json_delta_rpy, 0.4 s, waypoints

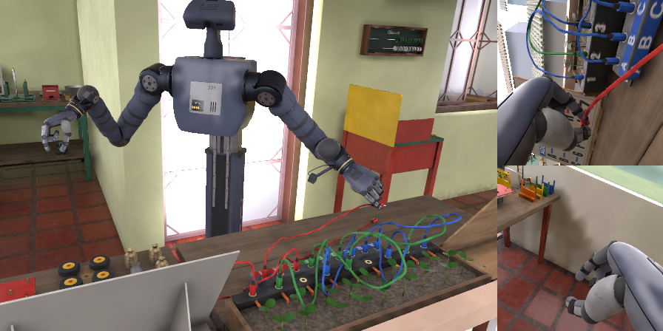R 419 -413 214, 36 16 -92, 74 -65 17, 15, tips 15 25 124, 15 68 126, 6 43 74, -10 40 66, -21 39 59. L 272 629 127, -28 64 -72, -88 -47 -8, 2, tips 13 -35 125, 16 -58 126, 6 -44 64, -10 -43 57, -21 -41 52. Base. Camera 1451 557 611, -91 -26 -32, -29 96 4

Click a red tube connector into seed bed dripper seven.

{"right": {"position": {"x": 0.3, "y": 0.0, "z": 0.0}, "thumb": {"thumb_x": -0.4, "thumb_y": -0.1, "thumb_z": -0.3}, "index": {"index_x": -0.1, "index_y": -0.3, "index_z": 0.0}, "middle": {"middle_x": 0.0, "middle_y": 0.1, "middle_z": 0.1}, "ring": {"ring_x": 0.3, "ring_y": 0.3, "ring_z": -0.7}, "little": {"little_x": 0.3, "little_y": 0.0, "little_z": 0.1}}, "left": {"position": {"x": 42.3, "y": 23.7, "z": 76.6}, "rotation": {"roll": -6.9, "pitch": -3.5, "yaw": 12.0}, "grip": 0.00, "thumb": {"thumb_x": 1.9, "thumb_y": -10.1, "thumb_z": -3.0}, "index": {"index_x": 0.8, "index_y": 9.0, "index_z": -3.0}, "middle": {"middle_x": 0.0, "middle_y": -0.5, "middle_z": 0.1}, "ring": {"ring_x": 0.0, "ring_y": 0.0, "ring_z": -0.1}, "little": {"little_x": 0.0, "little_y": -0.6, "little_z": -0.1}}}
